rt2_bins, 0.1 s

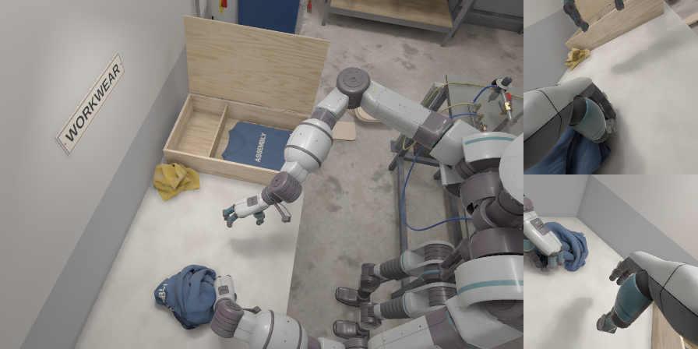R 716 -10 1020, 7 2 -100, 96 26 8, 89, tips 21 3 154, 30 113 155, 6 113 155. L 726 230 868, -1 0 -100, -47 88 1, 1, tips 23 -53 148, 30 -73 152, 6 -76 152. Base. Camera 626 497 2146, 5 -54 -84, -98 -19 6

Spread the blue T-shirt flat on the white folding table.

0 128 128 128 128 128 128 63 128 128 128 128 128 128 128 128 128 128 128 127 128 128 128 255 127 133 132 128 126 129 128 128 129 128 128 128
